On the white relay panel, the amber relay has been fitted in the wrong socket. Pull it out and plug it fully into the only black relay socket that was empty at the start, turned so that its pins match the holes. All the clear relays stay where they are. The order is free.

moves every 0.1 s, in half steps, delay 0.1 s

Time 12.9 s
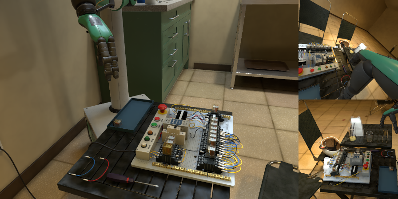C527 R463559425500600500545500411119t521486652i530630654m506630655

hold
Ri499500500m500498500
Ri497500500m500476498
Ri494500500m501446482
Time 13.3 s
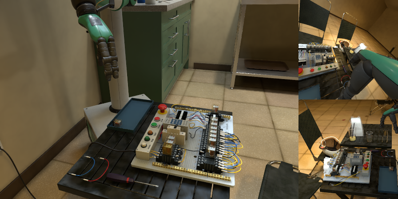C527 R463559425500600500545500411119t521486652i530630654m506630654

Ri493500499m502433454
Rm502452449
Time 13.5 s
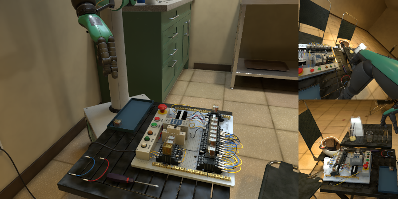C527 R463559425500600500545500411102t521486652i525629653m506589645

Rm502479463
hold
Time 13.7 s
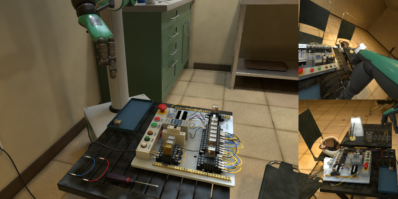C527 R463559425500600500545500411086t521486652i523626654m507559613

Rm501498492
Ri499499500m500500494
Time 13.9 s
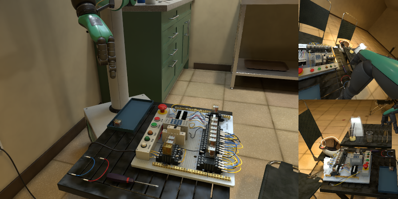C527 R463559425500600500545500411083t521486652i522625654m508554598

R511502489498494502500t500506501i499494500
R529506473494482503500t500511501i500489500
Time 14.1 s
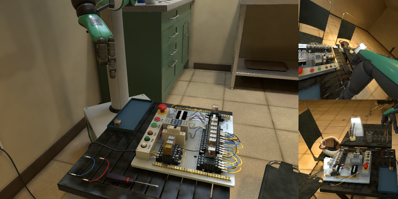C527 R464560425500600500545500411082t521486652i522623655m509554594

R545514461489474505500t500513501i500492499
R554522452487470505500t500513500
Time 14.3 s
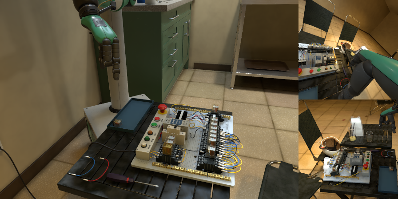C527 R466560422499600498551499414073t522492653i521617656m508555593

R562532448485466506500t500512500i500494499
R568542445483464506500t500512500i500489500
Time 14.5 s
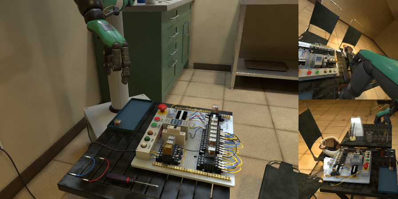C527 R474563415497600492563496422060t522503653i521612655m508555593

R574552446481464506500t500512500i500488500
R576560446481466508500t500511500i500488500
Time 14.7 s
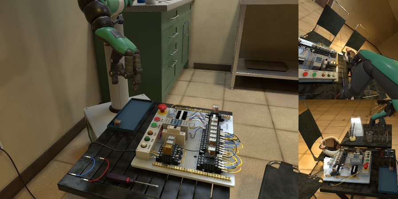C527 R482569409495599485573493432049t522510653i522604655m508555593

R578566450481468510500t500510500i500488500
R577570454481468508500t500509500i500494500
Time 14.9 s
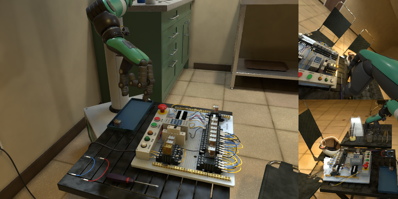C527 R490576403494597478581492442039t522517653i522597655m508555593

R573572458483470508500t500509500i500495500
R568574463483474508500t500503499i501494499
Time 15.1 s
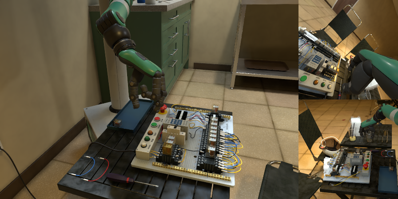C527 R498583398493595471588492453031t521522653i522593655m508554593

R562568471485478508500t501517497i503477496m500500497
R551562477487482509500t500501500i500499500m500500501
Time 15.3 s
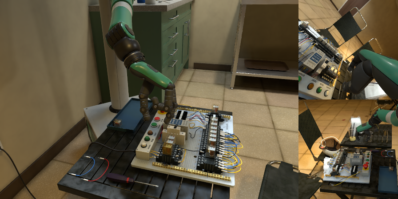C527 R504590394493594466591492460027t521525653i522591655m508554593

R534542484491488505500t501513498i501490498m500500499
R515518494496494502500t499494502i498511502m500500502
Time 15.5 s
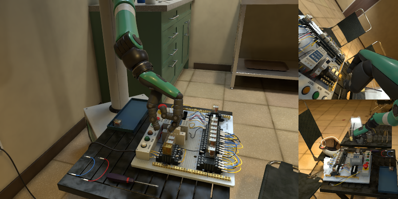C527 R510596391492592461594494467013t522533652i524579653m508554591

Ri499507501
Rm500500501
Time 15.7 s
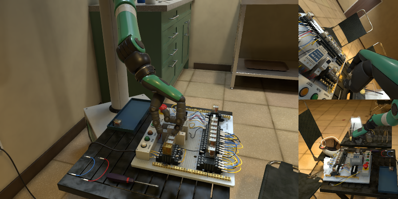C527 R512599390492591460595495469016t522532653i523584654m508554592

hold
R500506496
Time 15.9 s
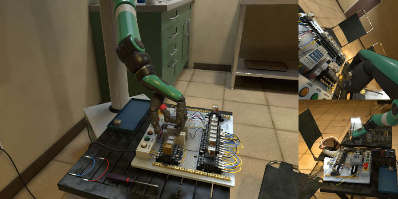C527 R512599390492591460595494469023t521528654i522588655m509554593

R501516490
R501526488
